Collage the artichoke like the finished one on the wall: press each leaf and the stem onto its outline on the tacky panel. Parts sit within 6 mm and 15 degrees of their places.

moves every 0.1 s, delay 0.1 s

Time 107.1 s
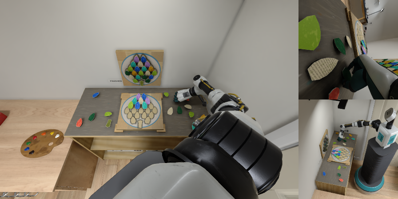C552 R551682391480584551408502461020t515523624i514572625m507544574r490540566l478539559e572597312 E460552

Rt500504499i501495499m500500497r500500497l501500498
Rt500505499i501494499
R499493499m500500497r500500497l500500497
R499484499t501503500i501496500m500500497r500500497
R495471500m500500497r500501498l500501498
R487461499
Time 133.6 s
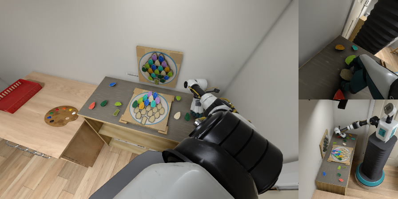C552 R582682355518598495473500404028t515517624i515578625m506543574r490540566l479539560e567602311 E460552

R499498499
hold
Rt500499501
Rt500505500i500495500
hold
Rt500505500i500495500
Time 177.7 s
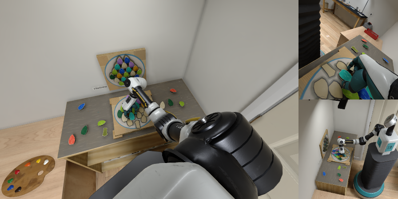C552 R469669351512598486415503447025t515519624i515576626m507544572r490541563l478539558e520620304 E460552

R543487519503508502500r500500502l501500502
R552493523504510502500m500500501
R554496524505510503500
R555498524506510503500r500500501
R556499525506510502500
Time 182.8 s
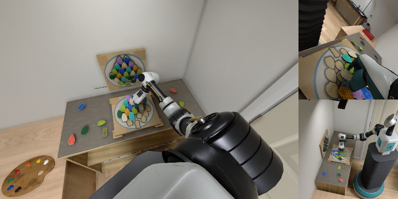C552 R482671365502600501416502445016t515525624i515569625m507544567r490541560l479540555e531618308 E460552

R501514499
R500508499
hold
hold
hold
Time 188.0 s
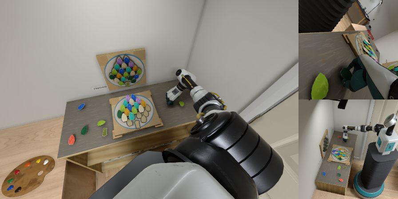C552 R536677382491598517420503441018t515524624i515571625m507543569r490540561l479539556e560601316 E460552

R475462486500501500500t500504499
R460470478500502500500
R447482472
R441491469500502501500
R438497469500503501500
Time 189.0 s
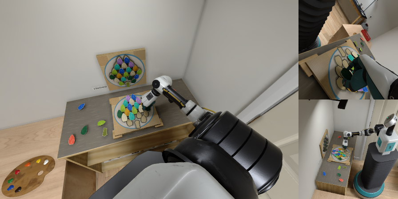C552 R488666358492598518416503446016t515525624i515570625m507543568r490541560l478540554e554618300 E460552

R464507482
R479506489500501500500
R492504495
R498501498
R500500499
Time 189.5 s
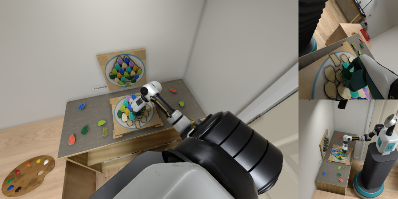C552 R479669353493598518415503448016t515526624i515570625m507543568r490541560l478540554e544624294 E460552

hold
hold
hold
R500500500500502500500
R501503501500504500500
R502508501500504500500
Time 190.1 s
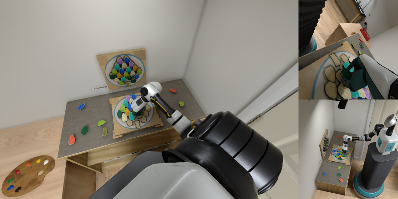C552 R479670354493598518413503450016t515526624i515570625m507543568r490541560l478540554e545624294 E460552

R501512500
R500514499
R499513499
hold
R499502499
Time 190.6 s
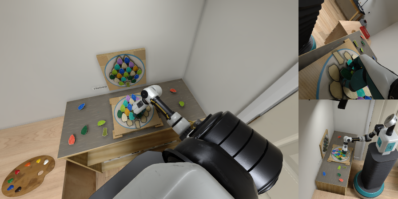C552 R479676354493598518413503451016t515526624i515570625m507543568r490541560l478540554e543625293 E460552

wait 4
Rt501503500i500498500
R500499500
hold
hold
Rt500504499i500496499
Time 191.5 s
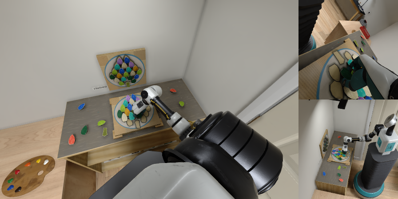C552 R479676354493598518413503451015t516526624i515570625m507543568r490541560l478540554e543625293 E460552

hold
Rt500502500i500498500
Rt500499500i500501500
R500496499t500497500i500503500
R500493498t500496500i500505500
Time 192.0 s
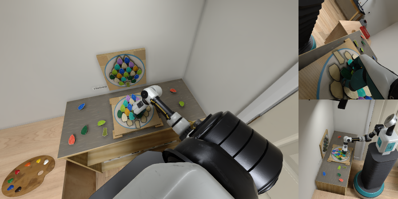C552 R479676354493598518413503451017t516525624i515571625m507543568r490541560l478540554e543625293 E460552

R500490498t500495500i500505500
R500488498t500495500i500502500m500500502r500500502l500500502
R501484500500502500500t500496500i500501500m500500504l500499503
R504480501500506500500m500500505l501498503
R510479503499514500500r500500502l501499503
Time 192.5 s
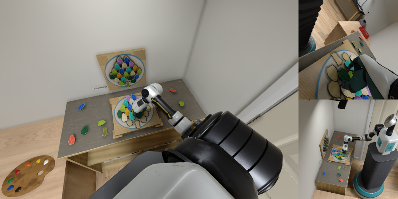C552 R480670354494598518411503454025t515519624i515575625m507543572r490541562l478539557e547623293 E460552

R517484505499523500500
R522490508498530499500r500500502
R525495509498533499500m499500501r500500502l500500501
R525497509498534500500
R525499509499534500500r500499501
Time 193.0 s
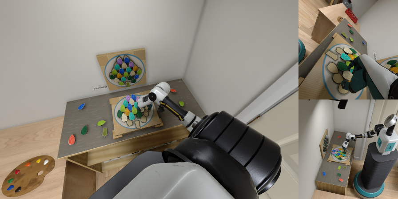C552 R491665358503599516400503500025t515519624i515575625m506543574r490541565l479539559e563618291 E460552

R525499509499534500500
R525499509499534500500
R525499510498535501500
R525499510498534501500
R526499510499535501500
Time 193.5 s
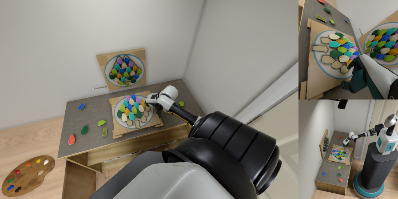C552 R504665362509599509416503554025t515519624i515575625m506543574r491540566l479539560e572614286 E460552

R525499509499534501500
R525499510499535501500
R526499510499534501500
R526499510499535501500
R526499510499535501500
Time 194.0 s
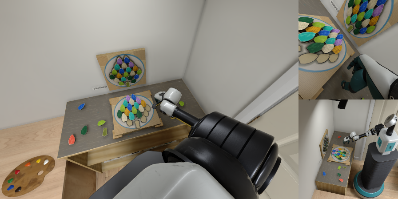C552 R517665367510599502459503591025t515519624i515575625m506543574r491540566l479539560e575613283 E460552

R525499510500535501500
R526499510500534501500
R526499509500535502500
R526498510500534502500
R526499509500534501500
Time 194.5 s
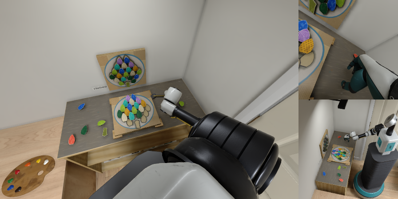C552 R530665372506600496516503599025t515519624i515575625m506543574r491540566l479539560e574614285 E460552

R526498510501534501500
R526499509501534501500
R526498509501534501500
R526499509501534501500
R526498510501535501500
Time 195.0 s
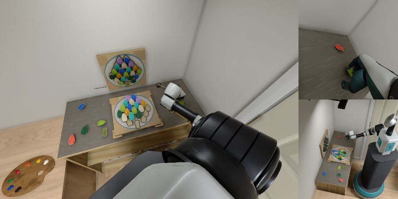C552 R543665376501600496567503575025t515519624i515575625m506543574r491540566l479539560e570614291 E460552

R527500509501535501500
R526503509501534500500
R524509508502532500500
R521516507502528500500
R515519504501520500500
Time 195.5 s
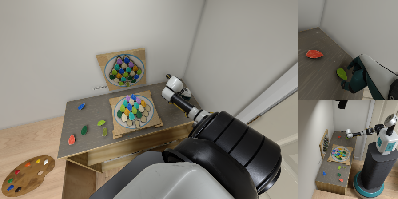C552 R555669381497600499596503529025t515519624i515575625m506543574r491540566l479539560e563614298 E460552

R508517502500511500500
R503511500500505500500
R500505499
hold
hold
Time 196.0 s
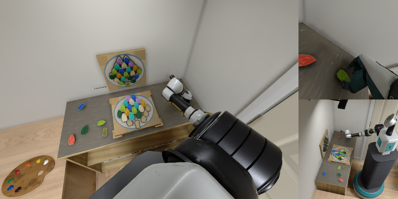C552 R558675381497600499598503518025t515519624i515575625m506543574r491540566l479539560e559615300 E460552

hold
hold
hold
R500498500
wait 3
R498500501500498499500t499497500i500502500
R498503502501497499500
R498508501501497500500t500498500
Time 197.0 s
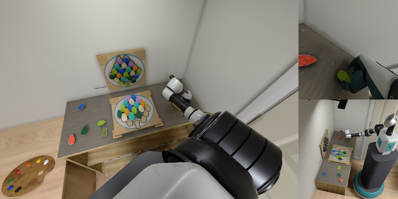C552 R557675382498600499598502520028t515517624i515577625m506543574r491540566l479539560e558616300 E460552

R499513500
R499514499
R499512499
R499507499
hold
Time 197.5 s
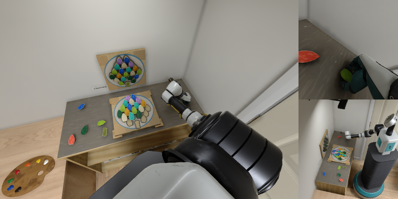C552 R557681382497600500598503522029t515516624i515577625m506543574r491540566l479539560e555618299 E460552

hold
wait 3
Rt500505500i500496500
hold
Rt500505500
Rt500504500i500495500
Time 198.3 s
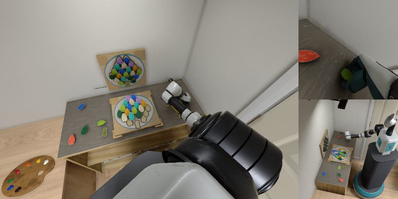C552 R557681382497600500598502522024t515520624i515576625m506543574r491540566l479539560e555618299 E460552

Rt500504500
hold
Ri500495500
Ri501497500
Rt500504499i501495499m500500498r500500498l500501498
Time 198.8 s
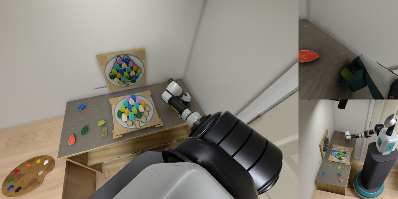C552 R557681382498600500598502522020t515523624i515574626m506543574r491540566l479539560e555618299 E460552

Rm501500497r500500497l501500497
R499494499t500505499i500494499
R499485499m500500497r500500497l500500498
R499472500500498500500m500500497l500501498
R496462499500493500500i501496500m500500497
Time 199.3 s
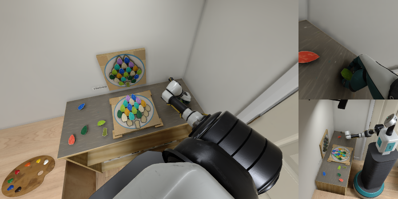C552 R557677382497600500597503522018t515525624i515572625m506543570r491540562l479539556e558616299 E460552

R491461498500486500500m500501498r499501498
R485470496500477500500
R480483495499470500500
R478492494499466500500
R477497495500466500500
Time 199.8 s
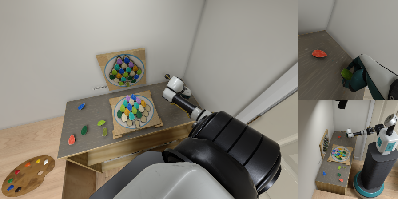C552 R550665381498600498582503557017t515525624i516571625m506544568r490541560l479540555e570612295 E460552

R477498495500465500500
R477498495500465500500
R477498495500465500500t501504499i500496499l500500499
R477499494500466501500
R477499495500465501500
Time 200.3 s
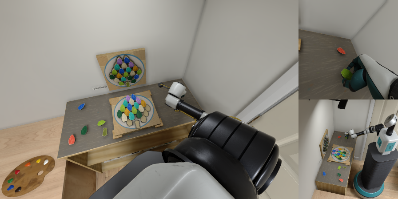C552 R539665378500600497537503593016t515526624i515571625m506544568r490541560l478540554e578607291 E460552

R477499495500465501500
R477499495501465500500
R477499495501465500500
R477499495500465500500
R477498495500465501500
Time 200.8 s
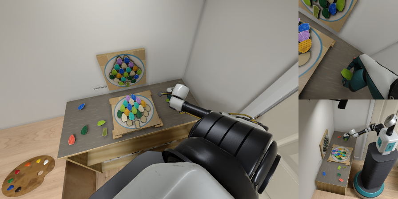C552 R529665376501600498478502598016t516526624i515571625m506544568r490541560l478540554e584601291 E460552

R477498495500466500500
R477499495500466500500
R476499495500465500500
R477498495500465500500
R477498495500465500500
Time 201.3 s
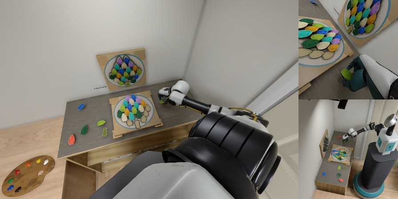C552 R518665374502600499429502570016t516526624i515570625m506544568r490541560l478540554e583599296 E460552

R477498495500465500500
R477499494500464500500
R477499494500465500500
R477498494500465500500
R477498494499464500500
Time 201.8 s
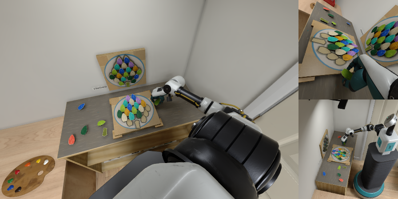C552 R507665371503600500402503519016t516526624i515570625m506544568r490541560l478540554e573605303 E460552

R477498494499464500500
R477499494500465500500
R477500494500465500500
R479503495500467500500
R481506495500471500500
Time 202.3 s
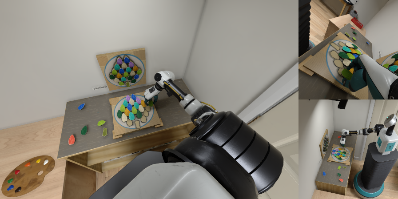C552 R497666369502600501408502461016t516527623i515570625m506544568r490541560l478540554e551613309 E460552

R487507496500479500500
R493506497500488500500
R498503499
hold
hold
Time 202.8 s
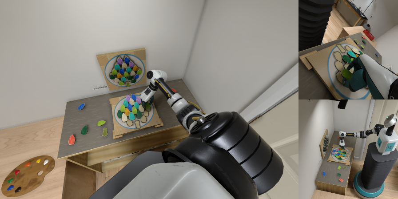C552 R493669368501600501417502444015t516527623i515570625m506544568r490541560l478540554e541614311 E460552

Rt501503500r500501500
hold
hold
Ri500496500
R500499498
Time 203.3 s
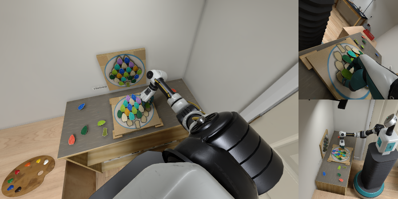C552 R493669368502600501417502444015t516527624i515570625m506544568r490542560l478540554e541614311 E460552

R501499498
hold
Rt500504500i500495499
hold
hold
